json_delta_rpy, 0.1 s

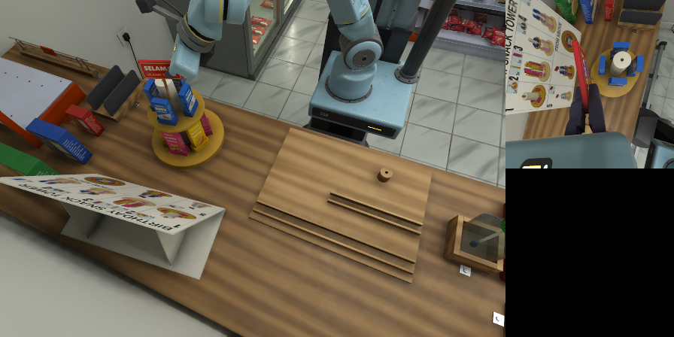R 542 -320 1198, 27 -62 -74, -92 -39 -2, 6. Base. Camera 887 39 1604, -42 -25 -87, -40 92 -7

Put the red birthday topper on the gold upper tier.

{"arm": {"position": {"x": -9.1, "y": -14.6, "z": 6.1}, "rotation": {"roll": 0.9, "pitch": 0.3, "yaw": -3.0}, "grip": 0.00}}
